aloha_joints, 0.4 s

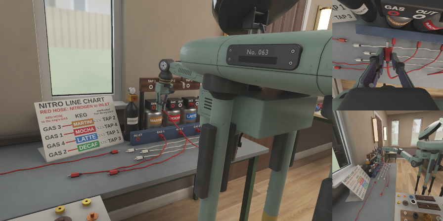R joints 53 110 -85 77 106 -92 19, 821 -121 970, 13 2 -99, 11 -99 -1, 19. Torso joints 601. Base. Camera -226 467 1271, 83 -49 -25, -50 -87 5
[0.932, 1.916, -1.477, 1.339, 1.853, -1.604, 0.340, 0.16, 0.601, 0.000, 0.000, 0.000]

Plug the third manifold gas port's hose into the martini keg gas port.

[0.819, 1.899, -1.527, 1.174, 1.809, -1.605, 0.380, 0.00, 0.601, 0.000, 0.000, 0.000]
